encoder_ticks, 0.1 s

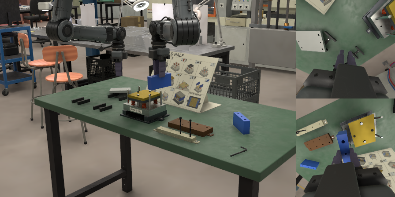R joints -26 19 -33 123 -23 -91 -97, 183 -98 219, 0 0 -100, 39 92 0, 28. L joints -21 4 -9 108 -4 -87 -57, 300 200 170, 0 0 -100, -94 -34 0, 14. Torso joints 766. Base. Camera -1356 -894 622, 84 47 -29, 48 -88 -2
1750,2260,1669,3443,1791,1013,943,28,1810,2090,1949,3275,2005,1062,1401,14,766,0,0,2048

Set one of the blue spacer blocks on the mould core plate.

1775,2262,1628,3433,1762,1003,928,18,1810,2090,1949,3274,2005,1063,1401,14,766,0,0,2048
